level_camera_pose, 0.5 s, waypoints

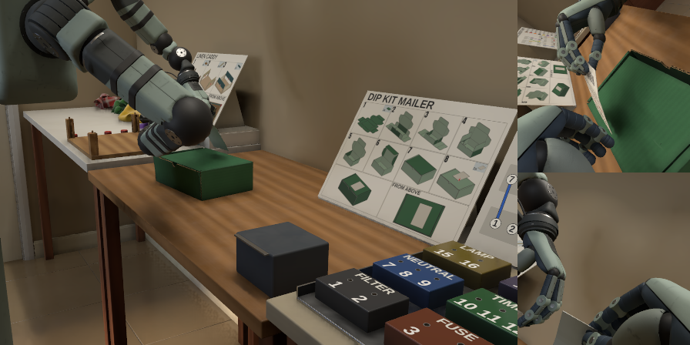R -150 212 1405, 17 55 82, 49 -77 41, 0, tips 14 34 103, 17 43 104, 4 43 104, -10 47 101. L -183 240 1525, -1 100 0, -63 -1 78, 35, tips 13 -15 105, 18 -63 106, 4 -63 105, -10 -64 102. Base. Camera 1198, 0 25 97, 100 0 0
R463553601517555582549423541000t500500500i500500500m500500500r500500500 L454560631499600500437499578035t500500500i500500500m500500500r500500500 B500500500

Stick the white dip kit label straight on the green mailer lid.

R462559601517555582549423541000t500510496i500493497m500497498
